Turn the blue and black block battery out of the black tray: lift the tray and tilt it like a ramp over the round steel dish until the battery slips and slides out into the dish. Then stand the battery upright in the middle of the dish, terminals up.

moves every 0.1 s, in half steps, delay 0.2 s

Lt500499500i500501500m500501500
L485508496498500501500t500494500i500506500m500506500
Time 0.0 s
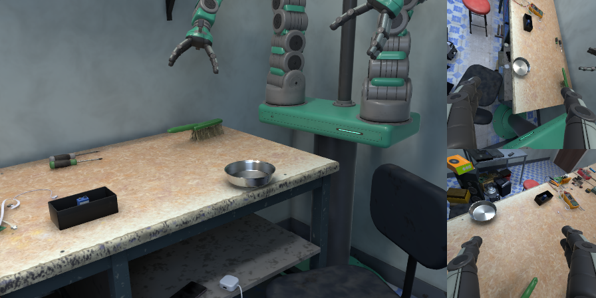C518 R476546607484569429403477499126t500425646i512574647m488574647e516466702 L585522533435576502454459579126t500575645i512426647m488426647e669456580

L459518494496502500500t500488500i500512500m500512500
L431532492488512499500t500488500i500512500m500512500
L408542490476522501500t500490500i500511500m500511500
L395546487461534502500t500493500i500504500m500504500
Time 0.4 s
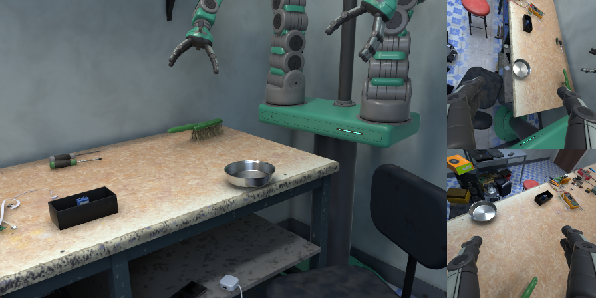C518 R476546607484569429403476499126t500425646i512574647m488574647e516466702 L576526532436577502457462582110t500564646i512437647m488437647e663456575

L393548491447544502500i500504500m500504500
L393550491439550499500t500503500
L394550490436552498500t500494502i500511501m500511501
L394548490437554496500t500499500i500501500m500501500
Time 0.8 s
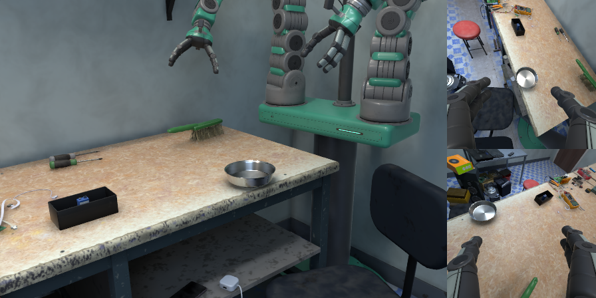C518 R476546607484569429403476499126t500425646i512574647m488574647e516466702 L554536529435576495485494599099t500559646i512443647m488443647e648460565

L394546490437554496500t500494500i500503500m500503500
L394546488436552494500t500501498i500496499m500496499
L394548488436552492500
L394548490436552489500
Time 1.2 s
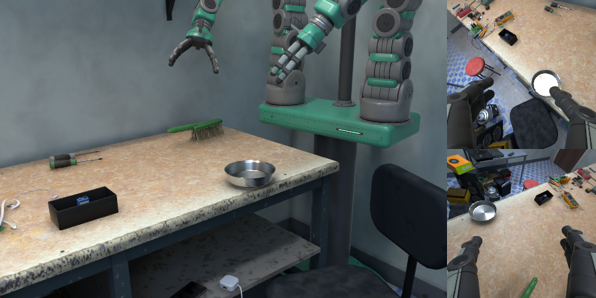C518 R476546607484569429403476499126t500425646i512574647m488574647e516466702 L531547526436575486525538589091t500555646i512447647m488447647e627464557

L394548490436550489500t500501500
L394546488436550487500
L395548487437550485500
L394550488437550482500
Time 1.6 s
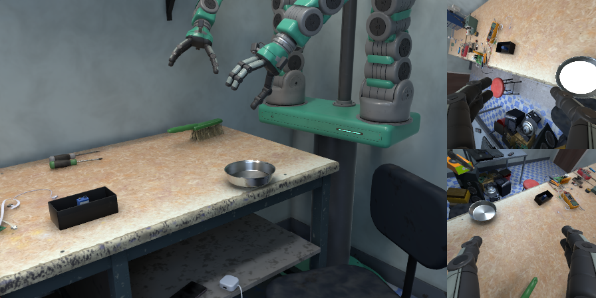C518 R476545607484569429403476499126t500425646i512574647m488574647e516466702 L508557523436573477557566548096t500557645i512444646m488444646e600468556

L394550490438550479500
L394546490437550478500
L394550488437548476500
L395550487438548475500
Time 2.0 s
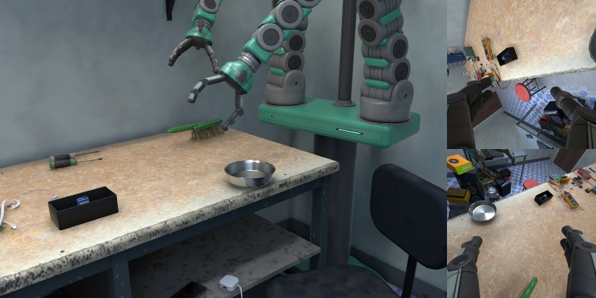C518 R476546607484569429403476499126t500425646i512574647m488574647e516466702 L485567520437571468576564492096t500557646i512444646m488444646e572475562

L394548488438548475500
L395554487439548472500
L392554485441546471500
L392556485449538474500
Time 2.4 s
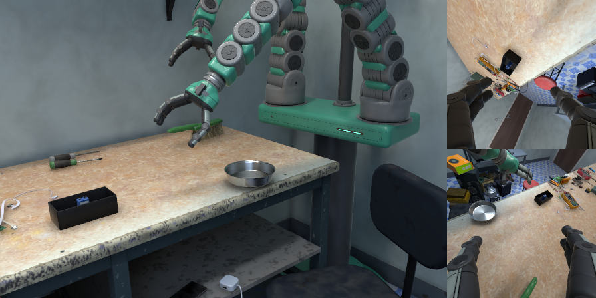C518 R476545607484569429403476499126t500425646i512574647m488574647e516466702 L463578517438568460574533442096t500557646i512444646m488444646e546489569

L391556483462530481500
L394552477474520488500
L400552470485508496500
L413552465
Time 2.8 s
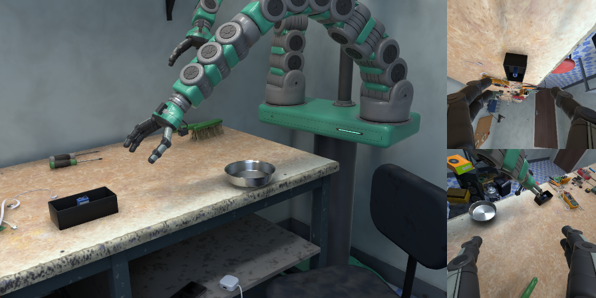C518 R476545607484569429403476499126t500425646i512574647m488574647e516466702 L440591513439566455561503421096t500557646i512444646m488444646e529508566

L428550462
L443542462
L458534465
L470524477
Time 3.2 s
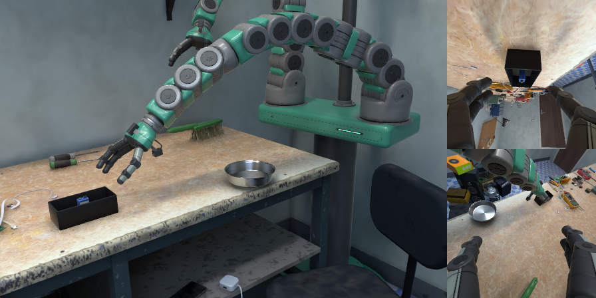C518 R476545607484569429403476499126t500425646i512574647m488574647e516466702 L425602506440565454561500421096t500557646i512444646m488444646e517527562

L487510487498500501500
L497504495
hold
hold
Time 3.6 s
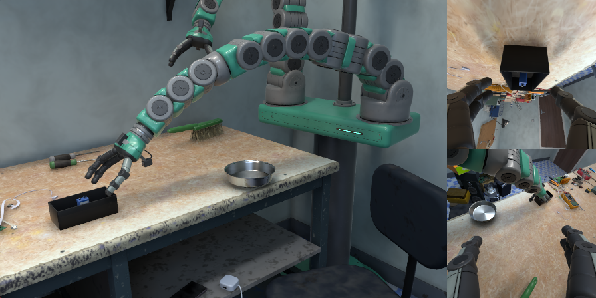C518 R476546607484569429403476499126t500425646i512574647m488574647e516466702 L421605504439565454561500420096t500557646i512444646m488444646e515533560

hold
L487516487t500497500i500503500m500503500
L471532474t500496500
L466538468t500491501i500507501m500507501
L465538475t500499500i500502500m500502500
